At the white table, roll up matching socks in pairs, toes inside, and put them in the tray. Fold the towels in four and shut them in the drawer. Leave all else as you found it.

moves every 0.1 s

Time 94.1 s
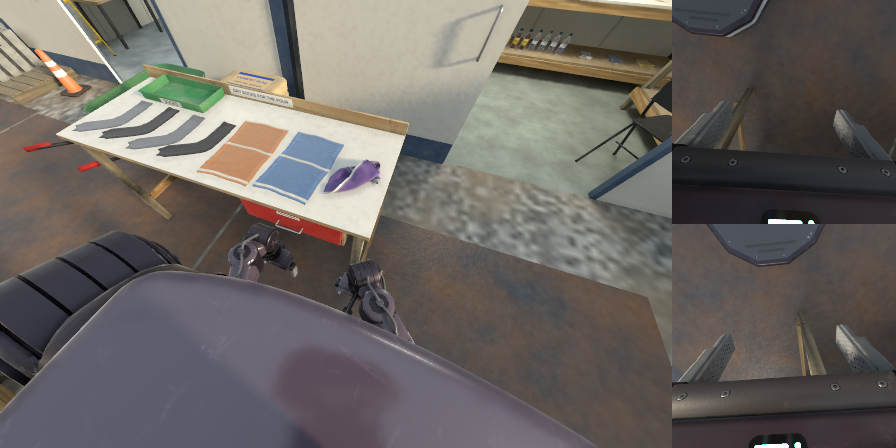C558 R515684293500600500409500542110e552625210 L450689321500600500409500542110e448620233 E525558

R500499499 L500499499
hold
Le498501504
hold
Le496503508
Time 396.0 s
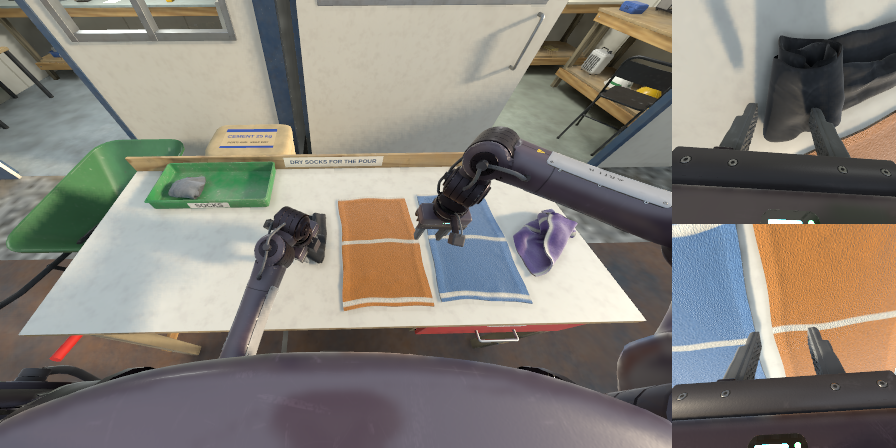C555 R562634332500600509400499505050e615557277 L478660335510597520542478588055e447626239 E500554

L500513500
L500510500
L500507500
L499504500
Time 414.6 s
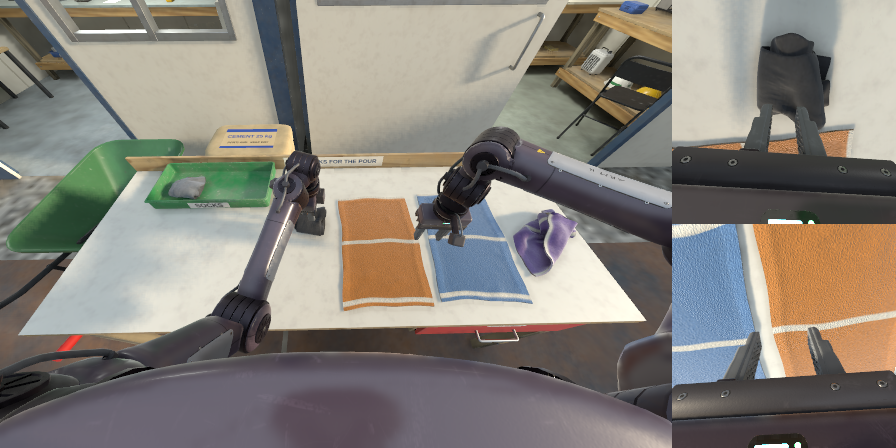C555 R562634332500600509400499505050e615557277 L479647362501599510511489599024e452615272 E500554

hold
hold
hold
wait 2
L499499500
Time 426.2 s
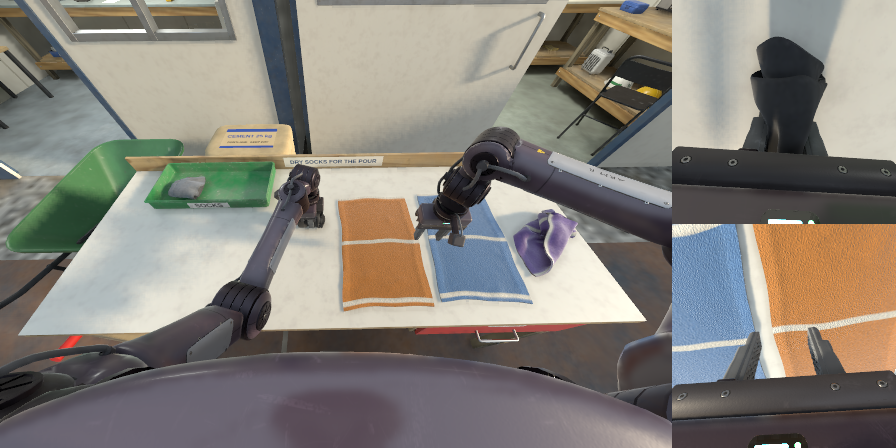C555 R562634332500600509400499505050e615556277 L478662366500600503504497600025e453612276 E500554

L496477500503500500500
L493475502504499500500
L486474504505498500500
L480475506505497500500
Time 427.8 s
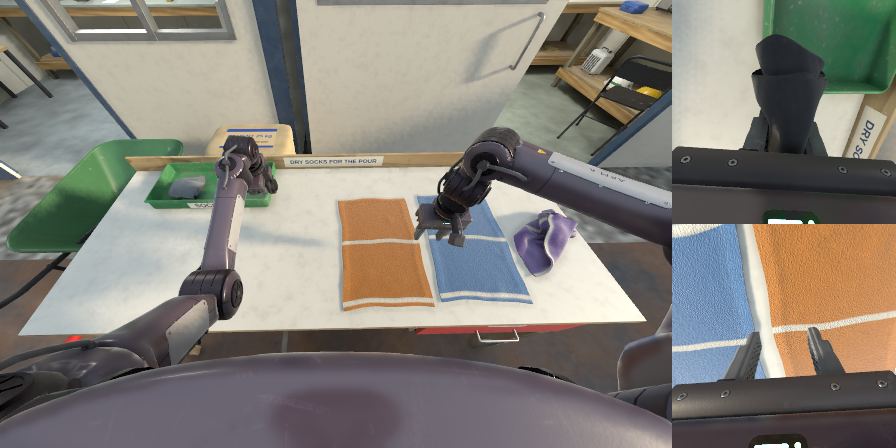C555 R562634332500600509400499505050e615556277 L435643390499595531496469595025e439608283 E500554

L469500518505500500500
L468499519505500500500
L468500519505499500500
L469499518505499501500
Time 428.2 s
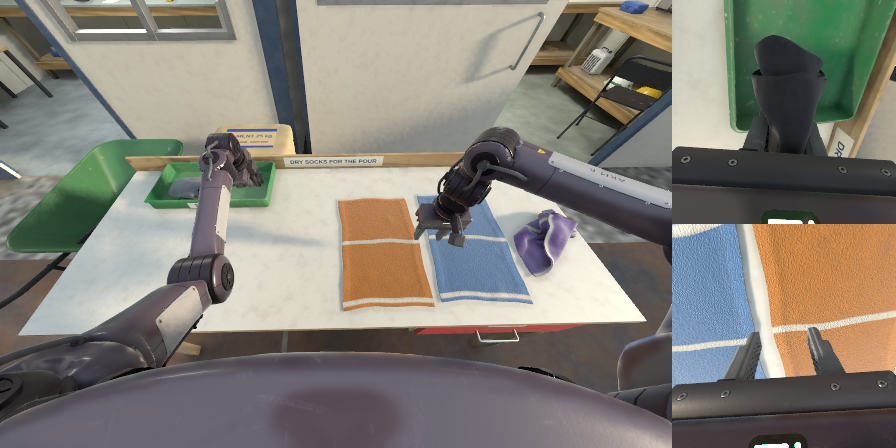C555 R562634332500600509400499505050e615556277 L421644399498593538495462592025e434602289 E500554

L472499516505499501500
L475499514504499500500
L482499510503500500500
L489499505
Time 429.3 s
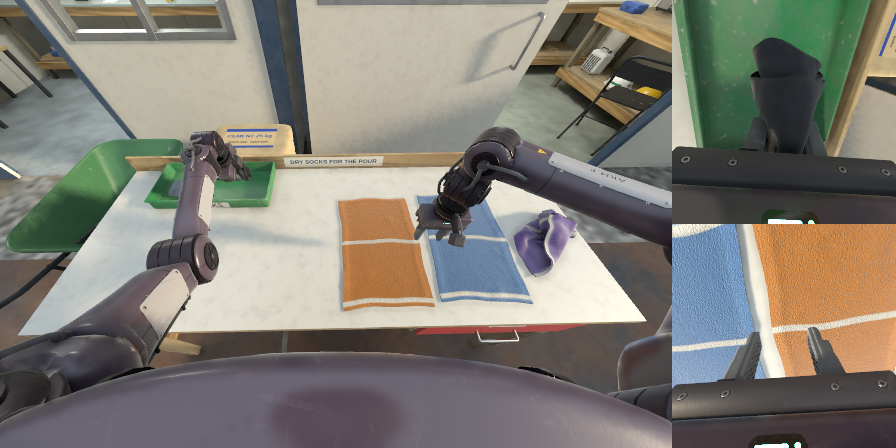C555 R562634332500600509400499505050e616556276 L409644407498590543495457590025e429595293 E500554

hold
hold
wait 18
L500502498
L500505499
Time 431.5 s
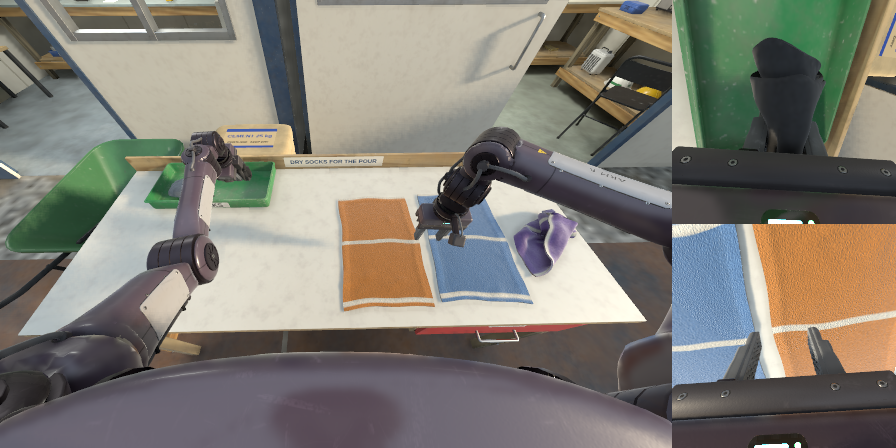C555 R562634332500600509400499505050e616556276 L410644407498590543495456590025e429595293 E500554

L500510500
L500513500
L500515500
L500515500
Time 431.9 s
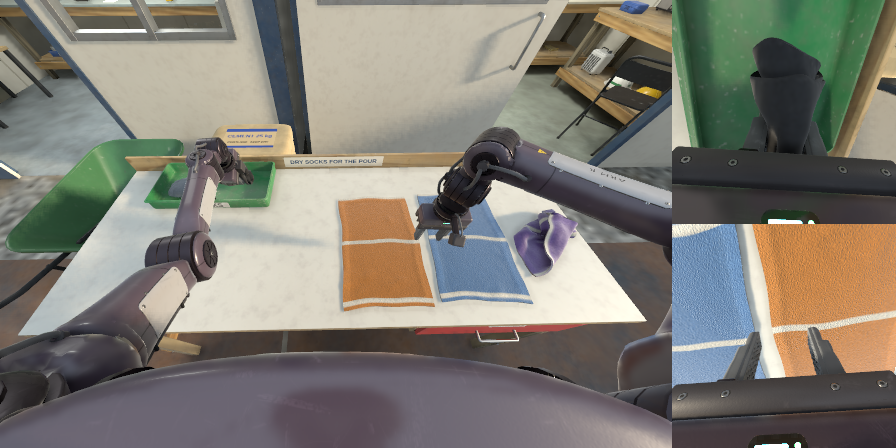C555 R562634332500600509400499505050e616556276 L410650408498590543495457590025e428593295 E500554

L500515500
L499515500
L499515500
L500514500501500500500
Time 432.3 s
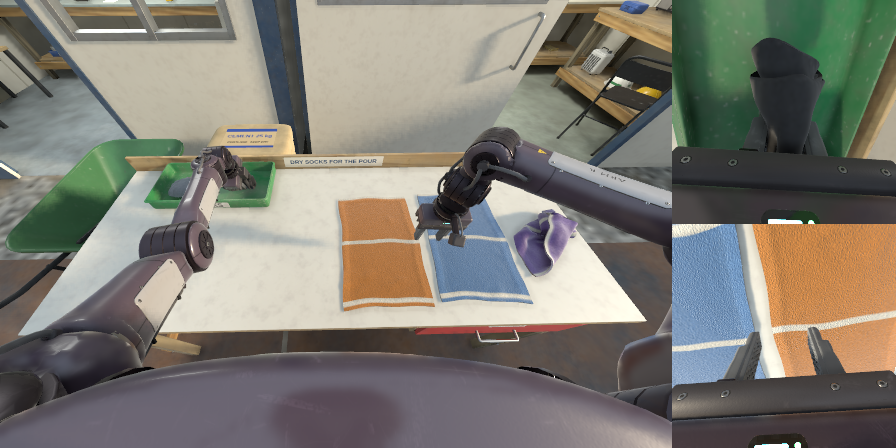C555 R562634332500600509400499505050e616556276 L409658409498590543495457590025e428588298 E500554

L500510499
L501506497
hold
hold
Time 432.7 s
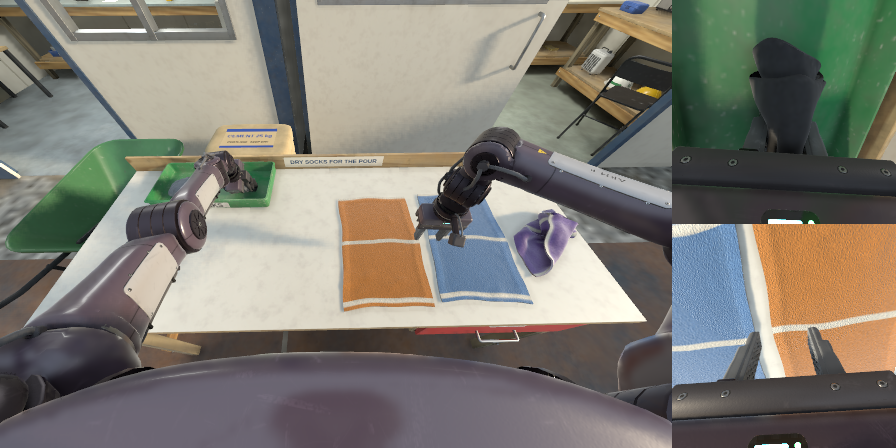C555 R562634332500600509400499505050e616556276 L409662410498590544495456590025e427580301 E500554

hold
L501498495
hold
hold
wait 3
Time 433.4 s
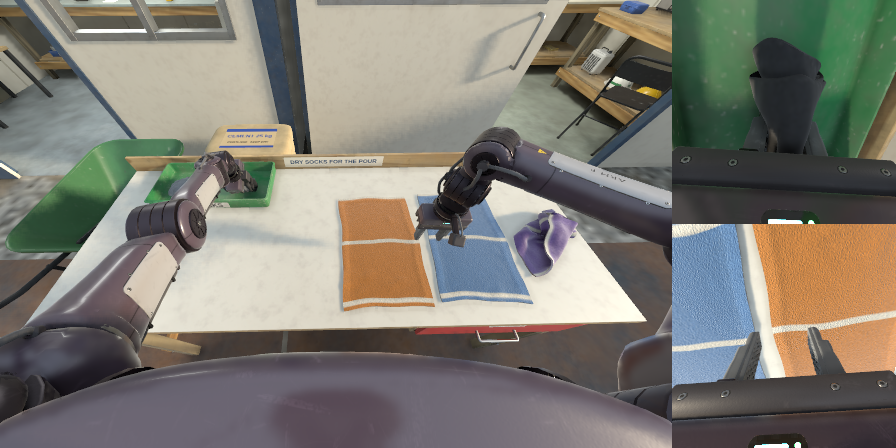C555 R562634332500600509400499505050e616556276 L409662410498590544495456590025e427580302 E500554

L500496495500500500525
hold
L500496495
hold
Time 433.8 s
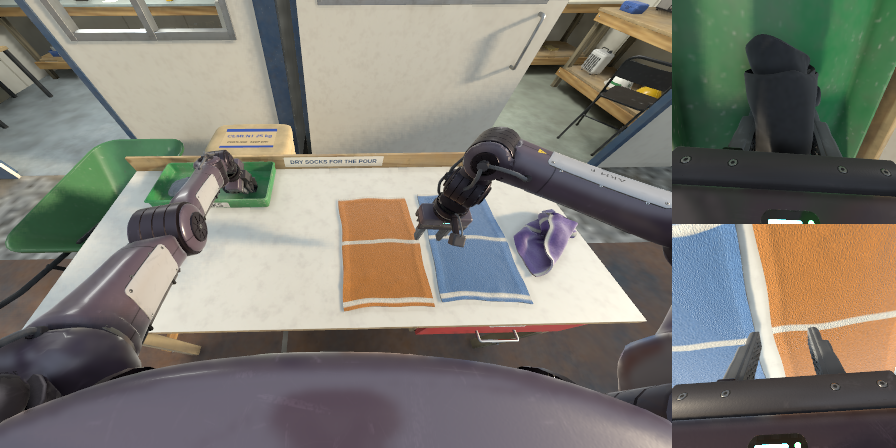C555 R562634332500600509400499505050e616556276 L409661410498590544495456590050e427581301 E500554

hold
hold
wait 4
L501497496500500500529
L501494497
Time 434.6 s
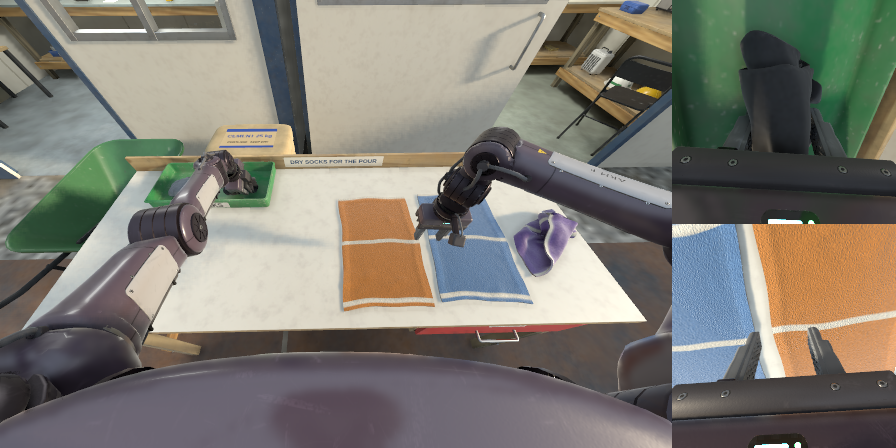C555 R562634332500600509400499505050e616556276 L409661410498590544495456590050e427581301 E500554

L501491498e503489505
L501493497e503491504
L502496496
L500498495500499501500
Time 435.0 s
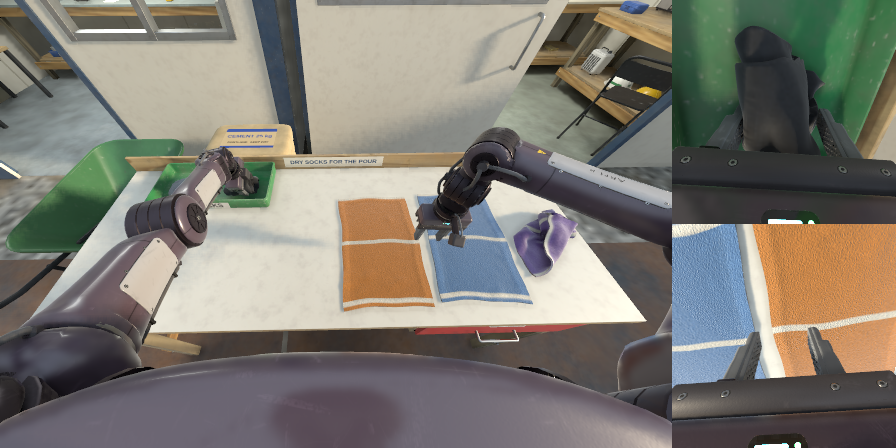C555 R562635332500600509400499505050e616557276 L410660411498590544495456590079e428578303 E500554

hold
hold
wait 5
L500497495
L500494495e502516494
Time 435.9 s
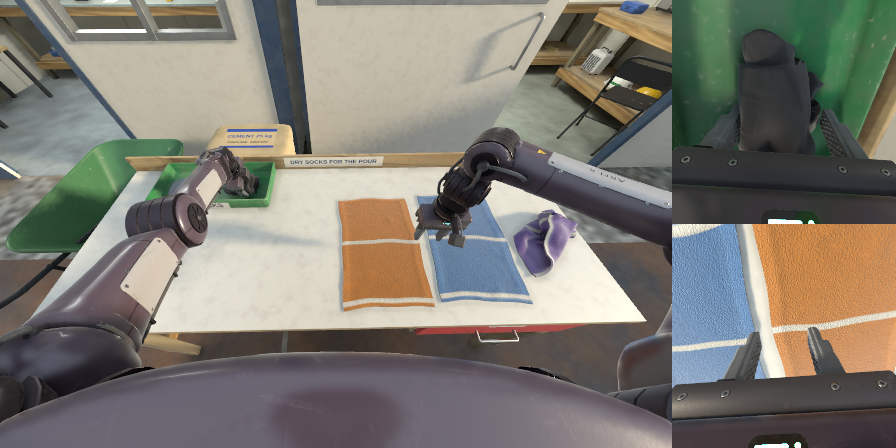C555 R562635332500600509400499505050e616557276 L409660411497590544495456590079e428578303 E500554

L501489493
L502484489
L501478489501501499500
L500475490
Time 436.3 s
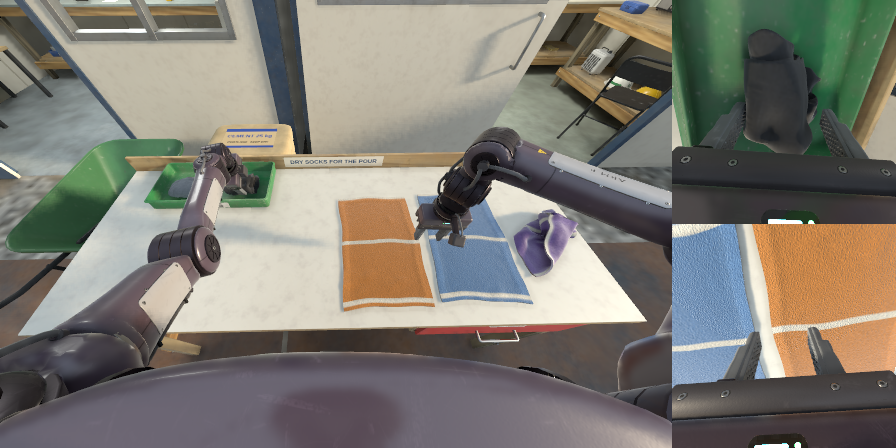C555 R562634332500600509400499505050e616556276 L410654408497590544495456590079e430593295 E500554

L500475489
L500476488
L500478487
L501480486
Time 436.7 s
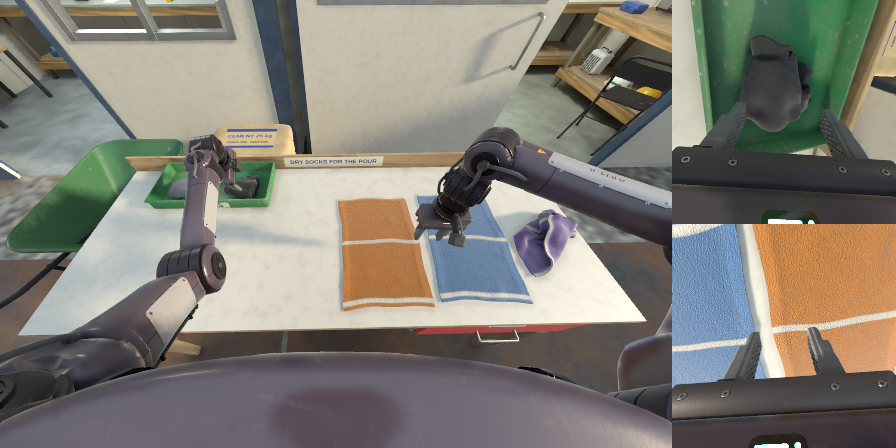C555 R562634332500600509400499505050e616556277 L410645404498590544495456590079e432600290 E500554

L501481486
L500485488
L500490492
L500496496
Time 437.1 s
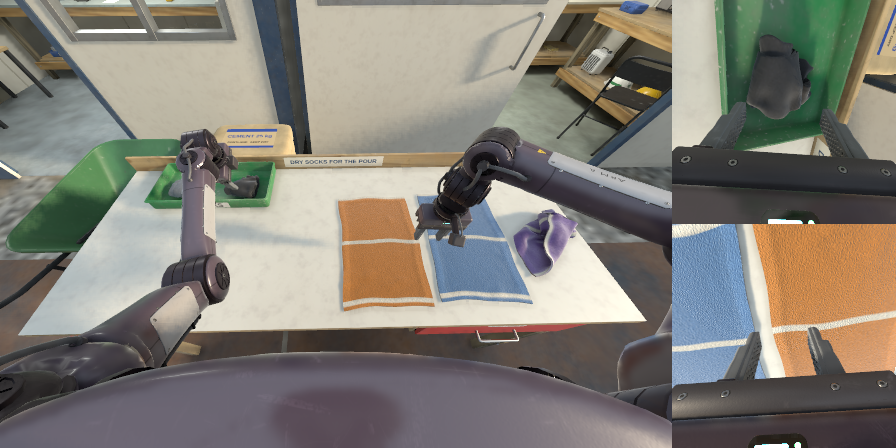C555 R562634332500600509400499505050e616556277 L410637399498590544495456590079e433604287 E500554

hold
hold
hold
hold
L499498499
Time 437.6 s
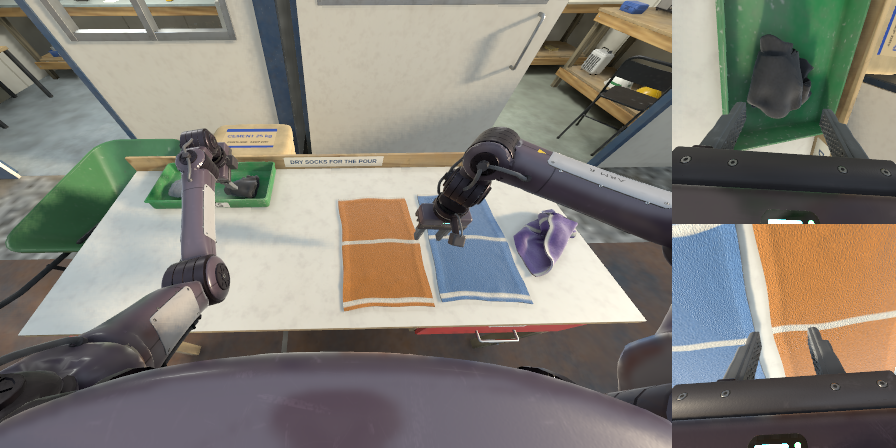C555 R562634332500600509400499504050e616557277 L410637398498590544495456590079e433603287 E500554

hold
hold
hold
hold
Le493496502
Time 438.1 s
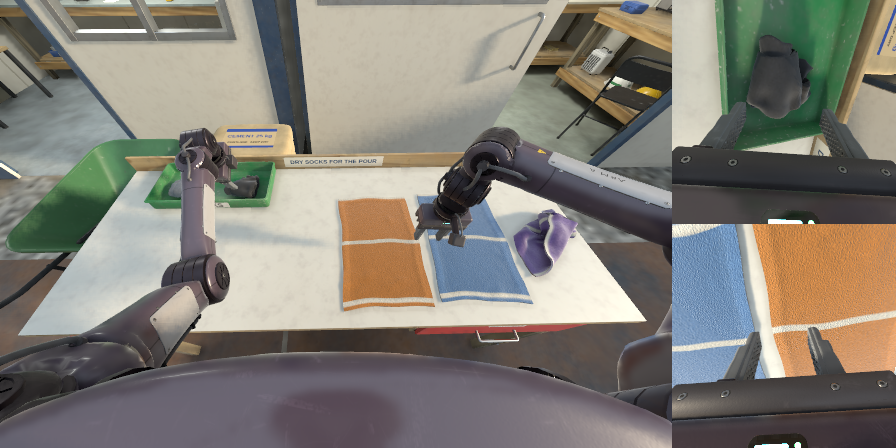C555 R562634332500600509400499505050e616557277 L410637399498590544495456590079e433603287 E500554

Le488496502
Le486495502
Le486493503
Le486492504
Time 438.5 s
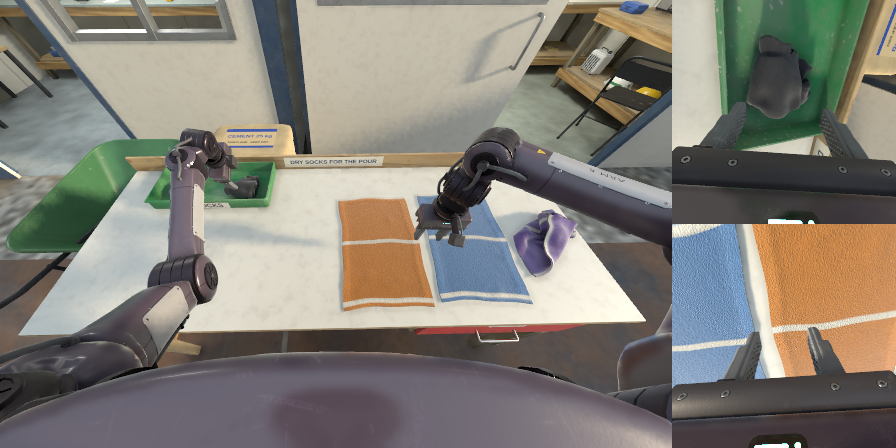C555 R562634332500600509400499505050e616557277 L410637399497590544495456590079e427602287 E500554

Le485491505
Le484489505
R500499499500500500491 L500499499500500499461e484487506
R499500501 L501499498499499499500e491490505
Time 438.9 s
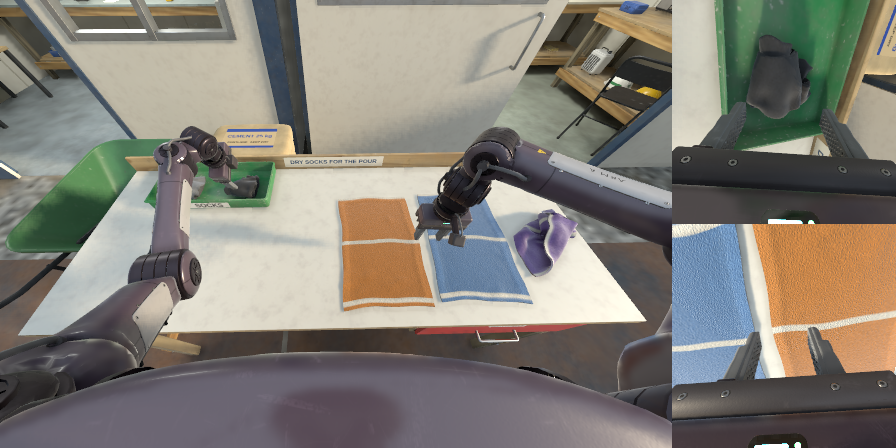C555 R562634332500600509400499505050e616556277 L410637399498590544495456590079e421599288 E500554

R497500503e495497507 L504499497499497498500e499495504
R494500507501500500500e493493510 L509498496498495496500e506498504
R492500511e490490514 L513498494497492495500
R491501515501500500500e487490517 L516498493495490493500
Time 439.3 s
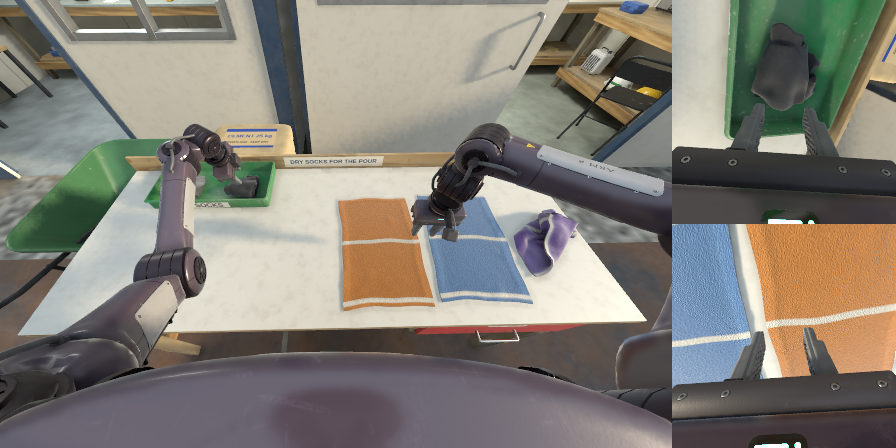C555 R560634336500600509400500505041e613553280 L414637397499592540483460590040e423599289 E500554

R489501518502500500500e485493518 L519499492494489492500
R488501519e484493518 L520498492495487492500
R487501519502500500500e483494518 L520498491495487492500
R487502518502500499500 L520498491494487491500
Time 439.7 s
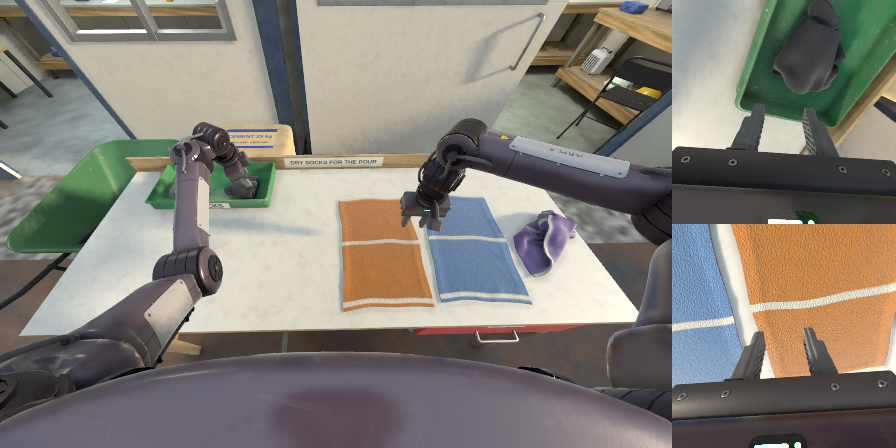C555 R554637345500599512400500505041e607551287 L423637394504595532462472588040e430600289 E500554

R488502518502500499500 L520497492494487491500
R488502519502500500500 L521497492494487492500
R488501520502500500500 L521497492495487492500
R487501519502500500500 L521498492495487492500
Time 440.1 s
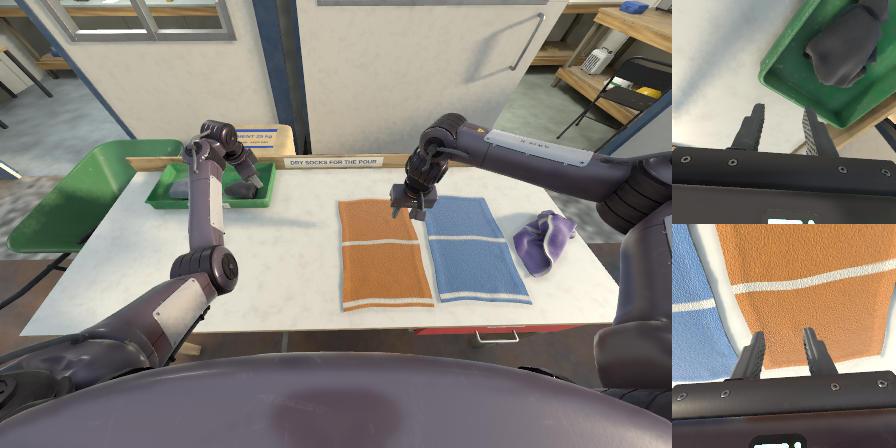C555 R549638354501599514400500505041e600552293 L432637391511596526442485580040e437600290 E500554

R487501519502500500500 L521498492494488492500
R488502519502500500500 L521498493495487492500
R488502519503500500500 L522500495496486493500
R489503520503499500500 L524503496497486495500
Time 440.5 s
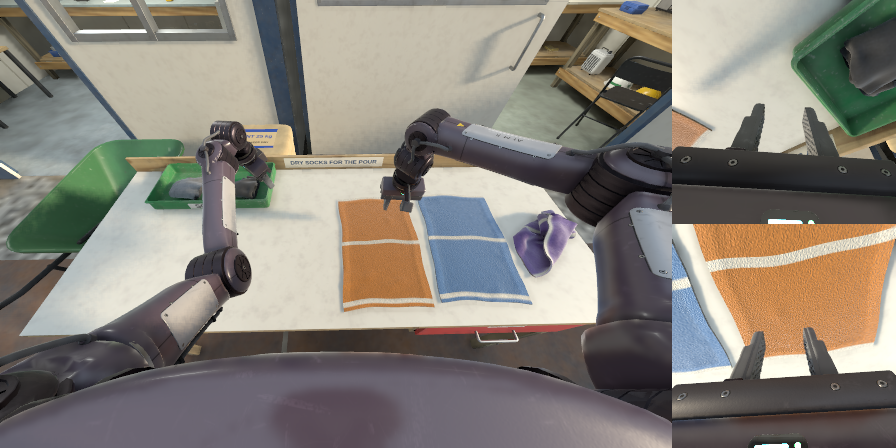C555 R544639363501598517400500505041e593553298 L442637389517596521425498567040e444601290 E500554

R489505521502499501500 L525504498498485496500
R490506521502499501500e479501510 L526507500499484497500
R490506521503499501500 L527509501499484499500
R490505521503499501500 L526508501500484499500
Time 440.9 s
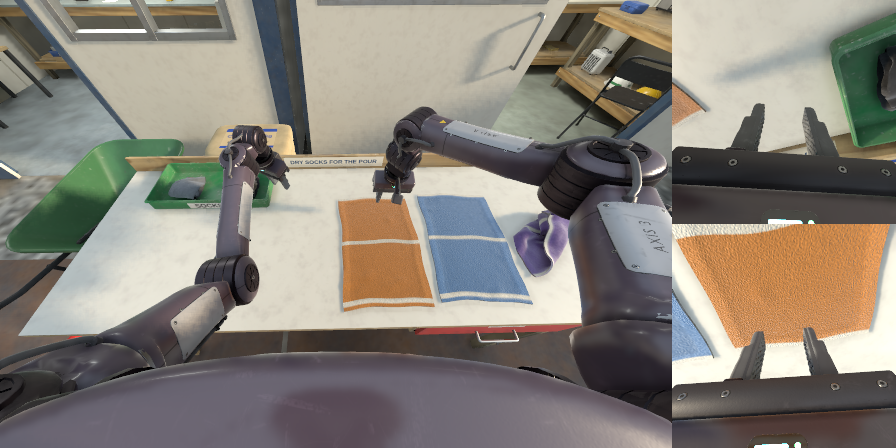C555 R539642373499598520400498503041e585553302 L453640389514596524411502546040e447603287 E500554

R490506521503499501500 L527508501500484499500
R490507521503498501500 L527508501500484499500
R490507521503498501500 L527509501500484499500
R490506521503499501500 L527509501500484499500
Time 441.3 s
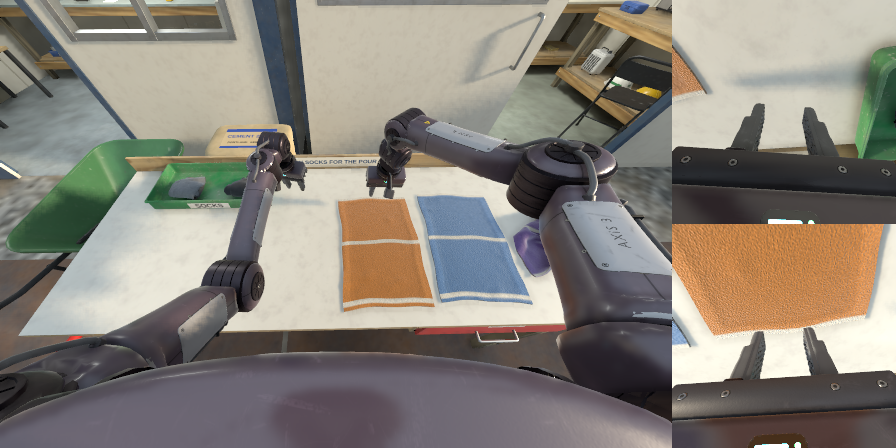C555 R535645383497597524400497500041e576556305 L466644390510596526403504523040e450604286 E500554

R490506521502499501500 L526508501499484499500
R491506518502499501500 L523507501500486499500
R492504516502499501500 L520506500500488499500
R494503510502499501500 L514504499500491499500
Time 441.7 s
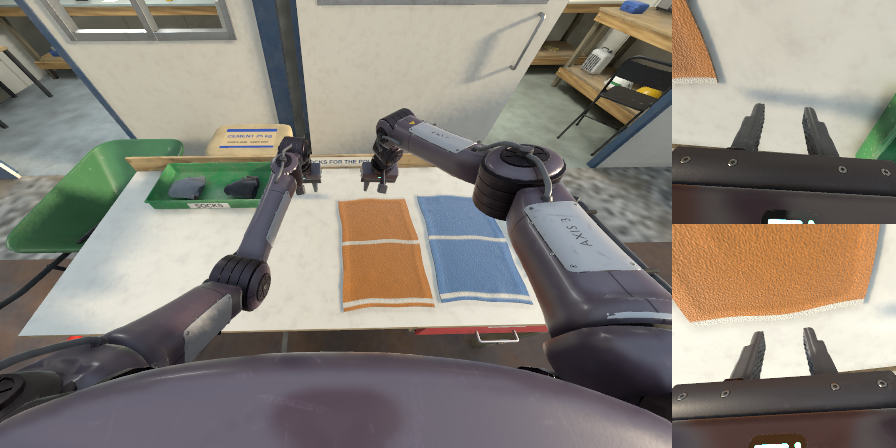C555 R531648392495596526400495499041e564559307 L476647391506596527400505502040e453603286 E500554

R496501505 L509501499500494499500
R499500502 L504500498500497500500
L501499499
hold
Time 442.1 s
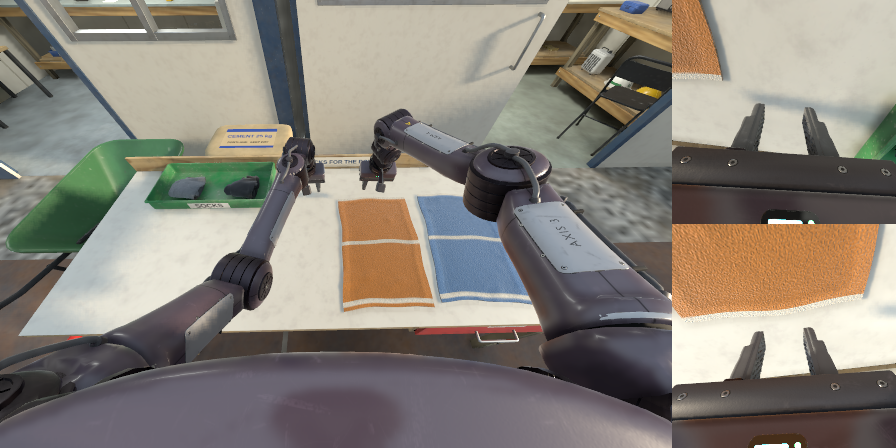C555 R530648394495596527400495498041e561560308 L477648391504596527400505498040e454602287 E500554

hold
L500499498
hold
R500498496
R501499495 L500499497
hold
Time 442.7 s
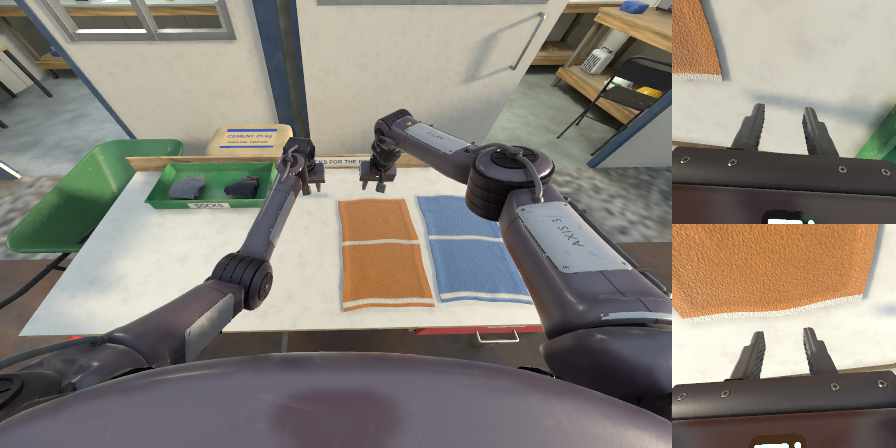C555 R531648393495596527400495498041e562560307 L477648391505596527400505498040e454602287 E500554

hold
hold
B500498500
B500490500
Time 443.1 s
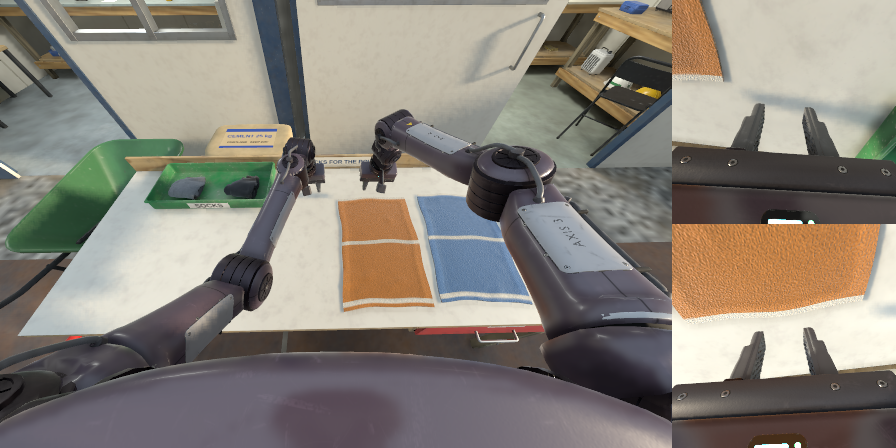C555 R531648393495596527400495498041e562560307 L478648391505596527400505498040e454603287 E500554

B500477500
L503499499 B500463500
B500454500
R506499497 B500451500
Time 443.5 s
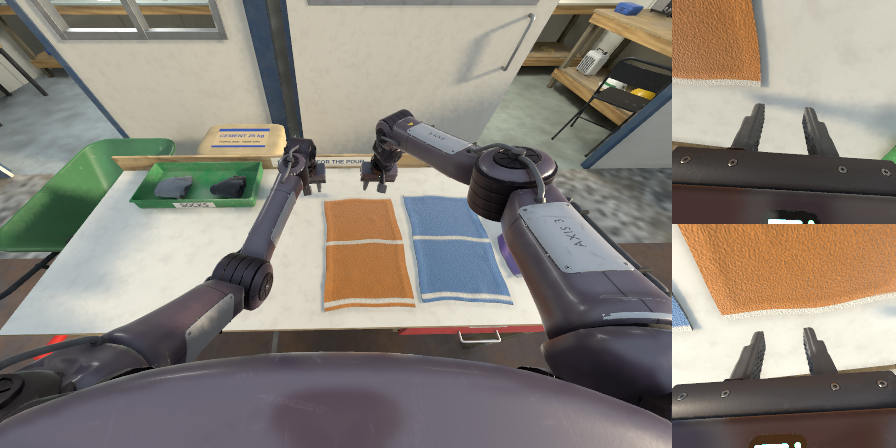C555 R532648393495596527400495498041e560560307 L478648391505596527400505498040e452602287 E500554

B500454500
B500464500
B500478500
hold
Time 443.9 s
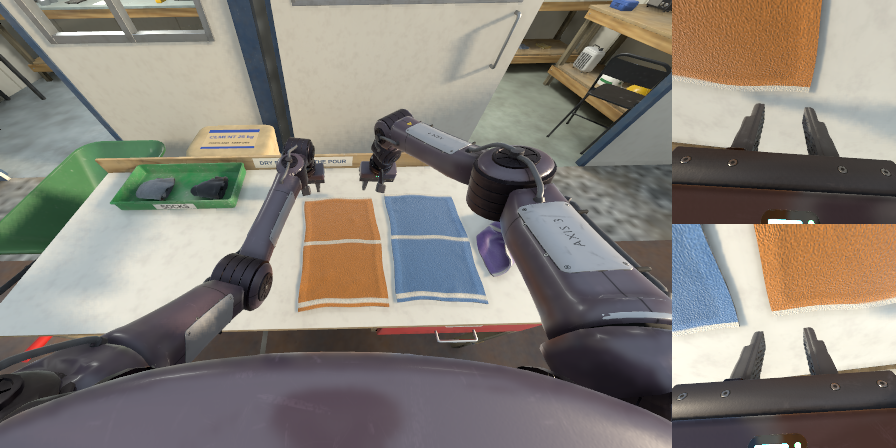C555 R529648393494596527400494498041e559560307 L476648391504596527400505498040e451602287 E500554

hold
hold
hold
hold
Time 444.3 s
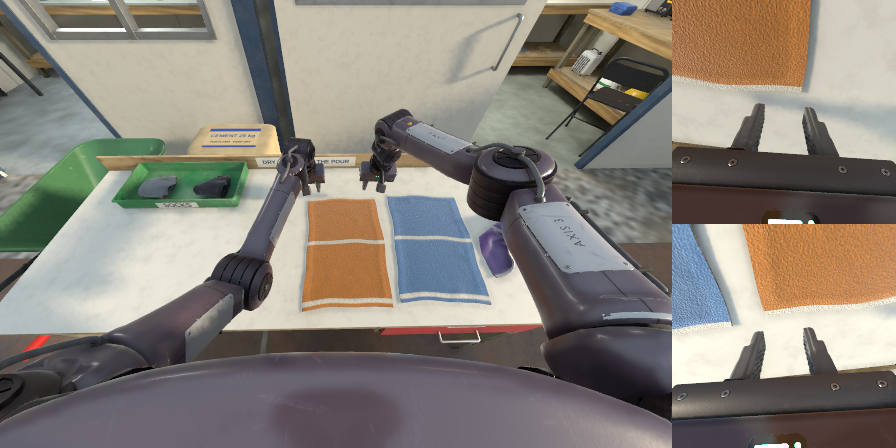C555 R531648393495596527400495498041e563560307 L478648391505596527400505498040e455602287 E500554

hold
hold
hold
hold
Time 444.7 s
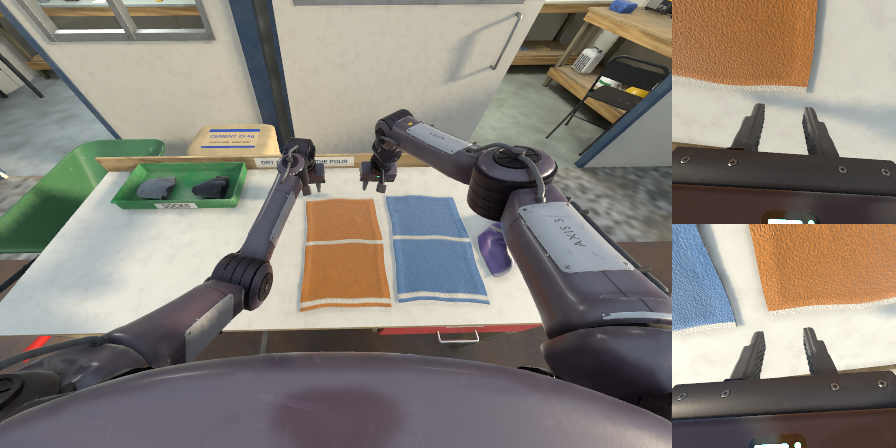C555 R531648393495596527400495498041e562560307 L477648391504596527400505498040e454602287 E500554

R498504498 L498504499
R498510499 L498511499
R498517499 L497518499
R497522499501500500500 L495522500
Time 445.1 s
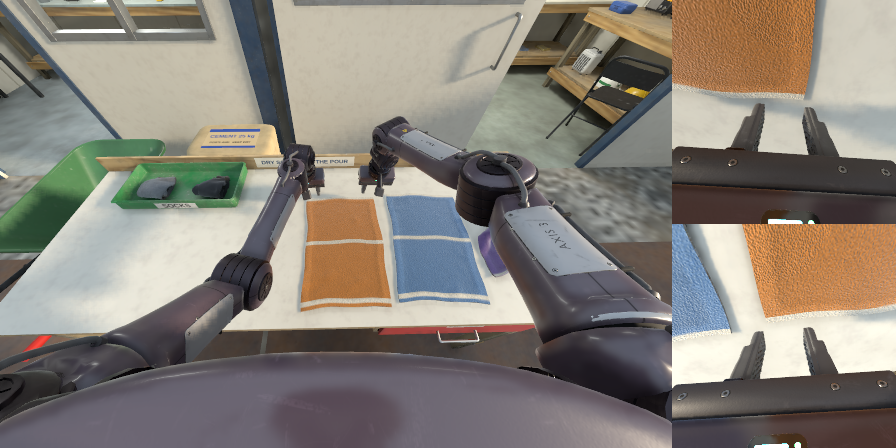C555 R530654394495596527400495498041e558563307 L476654391504596527400505498040e454602287 E500554

R497521499 L496522500
R498518498 L497518499
R499514497 L498513498
R500510496e477512495 L499510498
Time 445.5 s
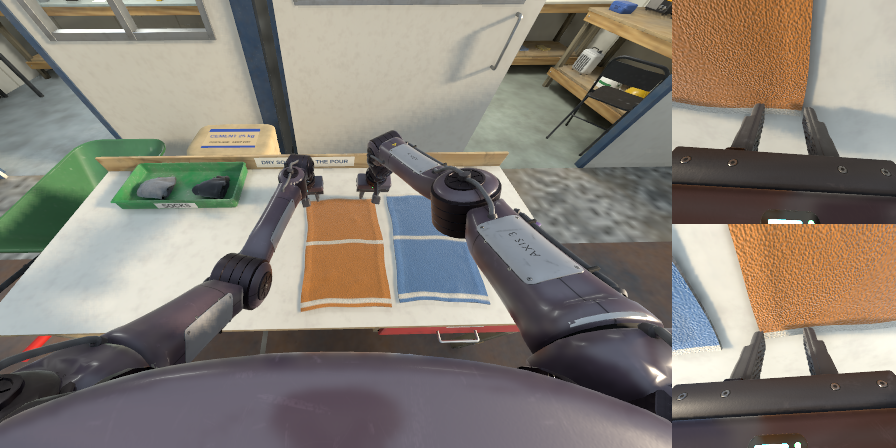C555 R529662394495596528400495498041e550569306 L475662391505596527400505498040e454602287 E500554

R501506495e483509496 L500507499
R501503495e488506497 L500504498
Re493503498 L500501498
Re497502499
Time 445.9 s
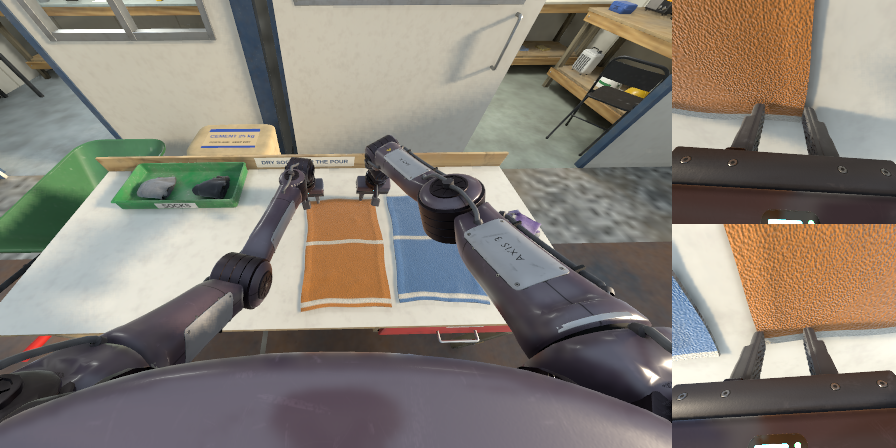C555 R529664395495596528400495498041e545571305 L476664391505596527400505498040e454602287 E500554

Re498502499
R501498495e497501499
Re497501499
hold
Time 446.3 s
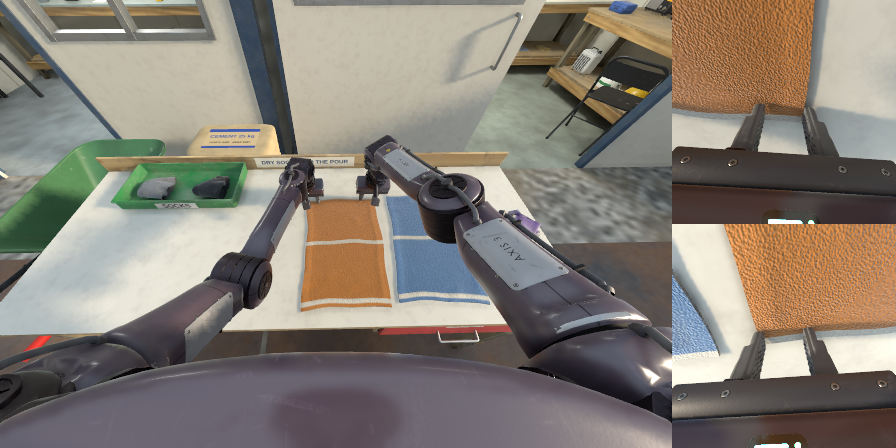C555 R529664395495596528400495498041e545571305 L476664391505596527400505498040e454602287 E500554

hold
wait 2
R501499495 L500500499
R501500495 L500501499
R500500495 L500501499
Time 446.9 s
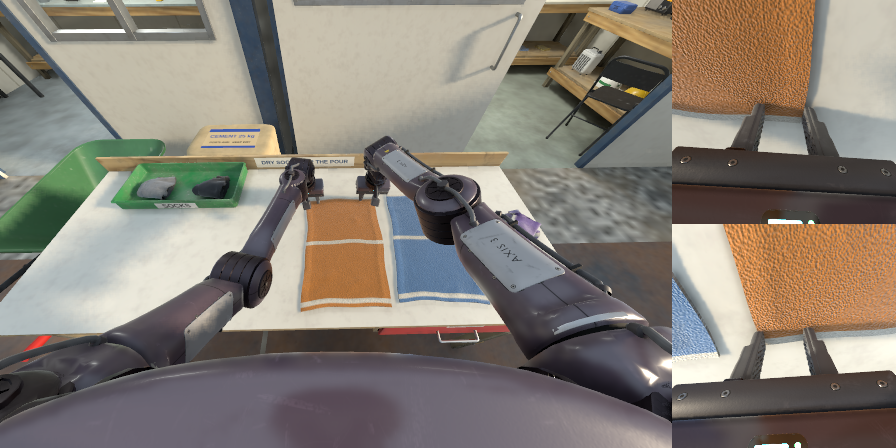C555 R529665395495596528400495498041e544572305 L476665392504596527400505498040e454602288 E500554

R501500496 L500501499
L500502499
R500499495 L500503499
hold
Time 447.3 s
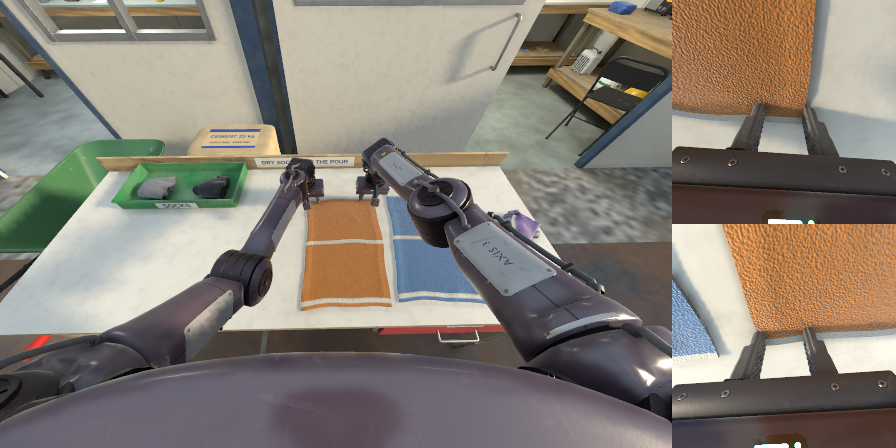C555 R529665395495596528400495498041e542573305 L476665392504596527400505498040e454601289 E500554

hold
R501500496500500500490 L499502499500500500490
R500500496 L500502498
R498500496 L502503498
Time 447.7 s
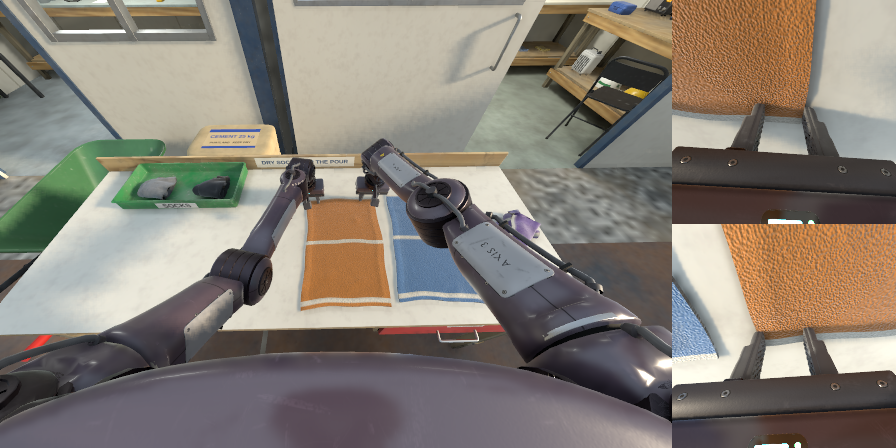C555 R529665395495596528400495498041e542573304 L476665393504596527400505498040e454601289 E500554

R497500496 L503503498
R497500495 L503503498500500499500
R499499495500500501497 L502503498500500499497
R499500496
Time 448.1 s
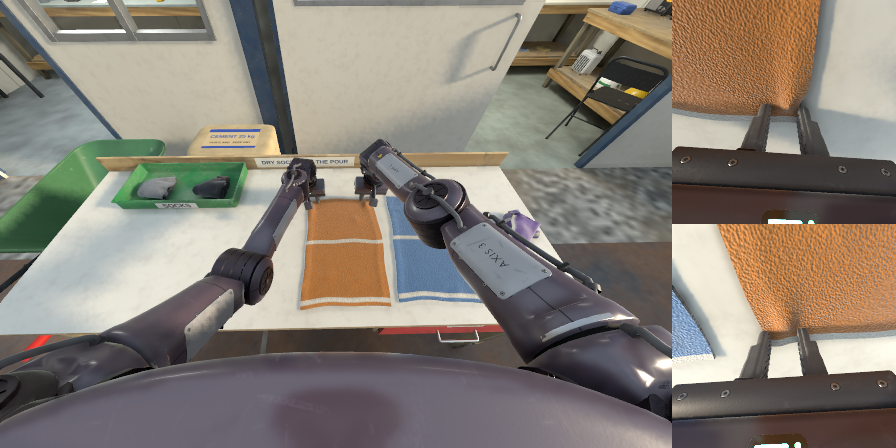C555 R528665395495596528400495498028e541573304 L477665393505596528400505498028e455600289 E500554

R500500496500500500500
hold
hold
R500500496500500500490 L500503497500500500490
